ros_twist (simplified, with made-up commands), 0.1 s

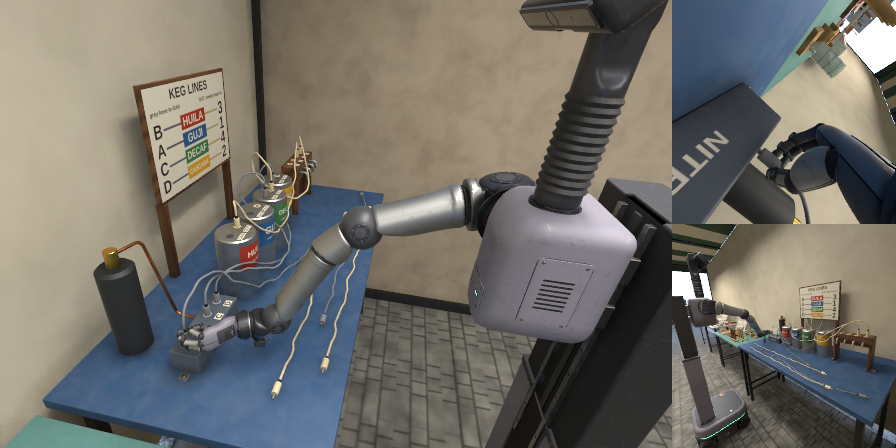R 696 -2 98, 98 -19 -12, 20 98 7, 9, tips 13 29 105, 21 52 106, 6 50 105, -9 36 47. Base. Camera 285 535 726, 14 -86 -48, -98 -19 5

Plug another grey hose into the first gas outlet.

twist: {linear: {x: -0.003, y: -0.002, z: -0.013}, angular: {x: 0.00, y: 0.00, z: 0.00}}
gripper: {position: 0.000}
thumb: {thumb_x: 0.000, thumb_y: 0.000, thumb_z: 0.000}
index: {index_x: 0.000, index_y: 0.000, index_z: 0.000}
middle: {middle_x: 0.000, middle_y: 0.000, middle_z: 0.000}
ring: {ring_x: 0.000, ring_y: 0.000, ring_z: 0.000}
cmd_vel: {linear: {x: 0.000, y: 0.000}, angular: {z: 0.00}}
